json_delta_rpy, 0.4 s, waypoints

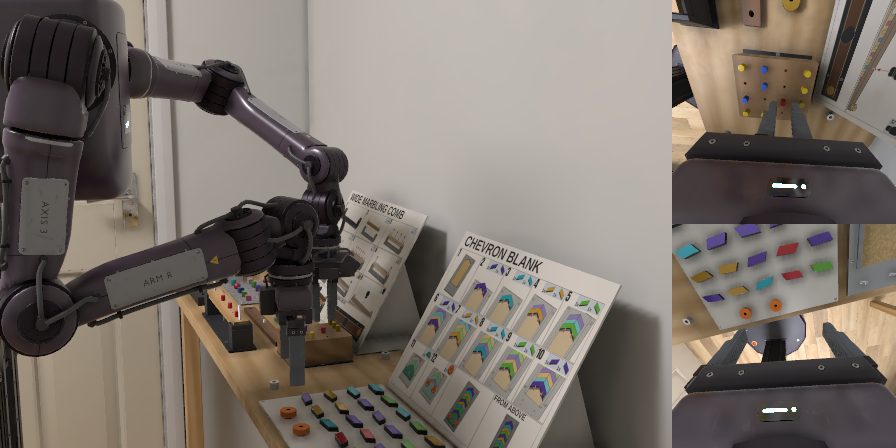R 360 -105 124, 0 0 -100, 0 -100 0, 110. L 465 270 87, 0 0 -100, 99 17 0, 20. Base. Camera 229 -1284 531, 16 97 -17, 99 -17 -1

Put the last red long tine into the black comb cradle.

{"right": {"position": {"x": 0.0, "y": 0.4, "z": 0.3}, "rotation": {"roll": -0.1, "pitch": -0.1, "yaw": 0.0}}, "left": {"position": {"x": 0.5, "y": 0.3, "z": -22.0}, "rotation": {"roll": -0.1, "pitch": -0.2, "yaw": 0.0}}}
